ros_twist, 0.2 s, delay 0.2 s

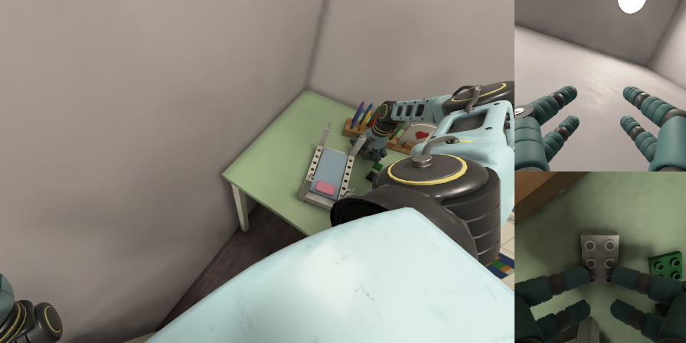R 271 -677 13, 0 1 -100, -100 -3 0, 19, tips 19 -17 109, 19 18 109, -19 17 109, -19 -17 109. L 294 214 490, 14 -27 95, -2 -96 -27, 46, tips 19 31 131, 19 -32 131, -19 -31 131, -19 31 131. Base. Head -34 57. Camera 108 -40 659, 44 -31 -84, -57 -82 0

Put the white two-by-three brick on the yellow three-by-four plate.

right_twist: {linear: {x: 0.000, y: 0.000, z: 0.000}, angular: {x: 0.00, y: 0.00, z: 0.00}}
right_gripper: {position: 0.009}
right_thumb: {thumb_x: 0.000, thumb_y: 0.010, thumb_z: -0.005}
right_index: {index_x: 0.000, index_y: -0.015, index_z: -0.007}
right_middle: {middle_x: 0.000, middle_y: -0.013, middle_z: -0.007}
right_ring: {ring_x: 0.000, ring_y: 0.013, ring_z: -0.007}
left_twist: {linear: {x: 0.000, y: 0.000, z: 0.000}, angular: {x: 0.00, y: 0.00, z: 0.00}}
left_gripper: {position: 0.046}
left_thumb: {thumb_x: 0.000, thumb_y: 0.000, thumb_z: 0.000}
left_index: {index_x: 0.000, index_y: 0.000, index_z: 0.000}
left_middle: {middle_x: 0.000, middle_y: 0.000, middle_z: 0.000}
left_ring: {ring_x: 0.000, ring_y: 0.000, ring_z: 0.000}
cmd_vel: {linear: {x: 0.000, y: 0.000}, angular: {z: 0.00}}
head: {pan: 0.00, tilt: 0.00}
